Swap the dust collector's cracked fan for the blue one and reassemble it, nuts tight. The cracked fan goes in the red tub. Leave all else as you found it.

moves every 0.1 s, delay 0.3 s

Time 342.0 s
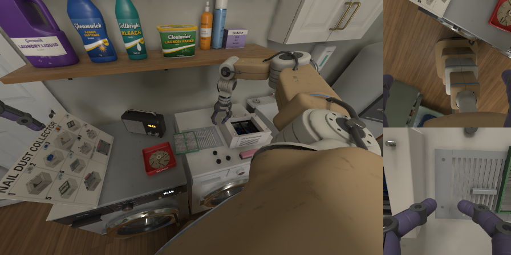C544 R539623387501600501402501481024t500479646i500521647e573535348 L416539280500600500571500571126t500575646i500426647e437477217 E455544

R448516490
R450517490
R451521490
R456522491
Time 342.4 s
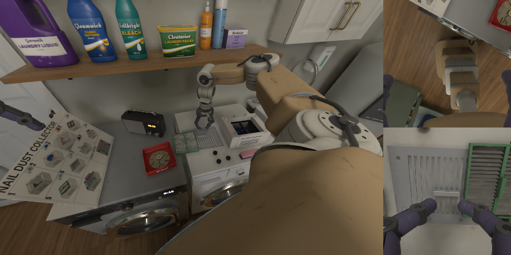C544 R516630383501600500402501480024t500479646i500521647e556538352 L416539280500600500571500571126t500575646i500426647e437477217 E455544

R466519492
R476516494
R488508497
hold
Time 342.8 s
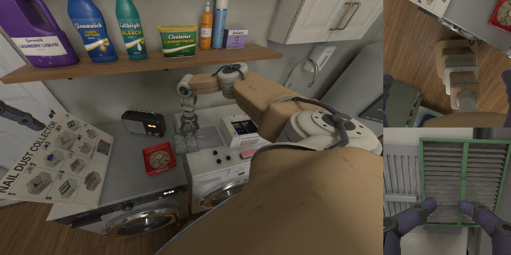C544 R496639380501600499402501480024t500479646i500521647e536544351 L416539280500600500571500571126t500575646i500426647e438477217 E455544

hold
R501498498
R501499498
R501507498501499501500
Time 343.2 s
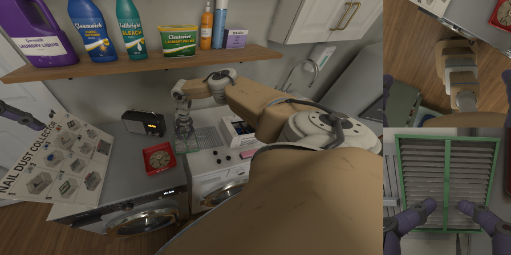C544 R491643379501600500402501480024t500479646i500521647e529548349 L416539280500600500571500571126t500575646i500426647e438477217 E455544

R502514498
R502514498
R501510499
R501508498
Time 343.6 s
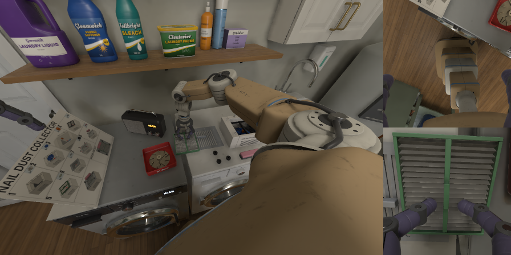C544 R492646379500600500402500480024t500479646i500521647e529549349 L416539280500600500571500571126t500575646i500426647e438477217 E455544

R500507497
R500504498
hold
hold
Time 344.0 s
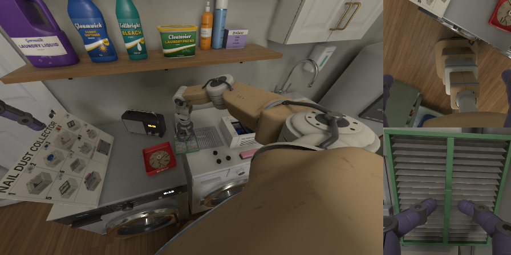C544 R492651379500600500402500479024t500479646i500521647e528553348 L416539280500600500571500571126t500575646i500426647e438477217 E455544

hold
hold
hold
R501497497
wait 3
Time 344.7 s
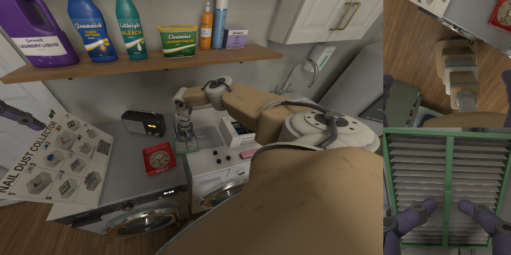C544 R492652380500600501402500479024t500480646i500521647e527554348 L416539280500600500571500571126t500575646i500426647e438477217 E455544

Rt500505500i500495500
hold
Rt500506500i500495500
Rt500506500i500495500
Rt500505500i500495500
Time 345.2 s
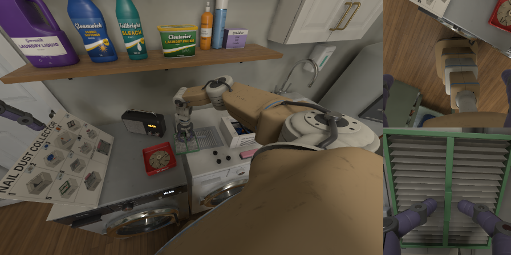C544 R492652379500600500402500479023t500480646i500520647e527554348 L416539280500600500571500571126t500575646i500426647e438477217 E455544

Rt500506500i500495500
Rt500506500i500495500
Rt500501500i500494500
Rt500507496i500488495
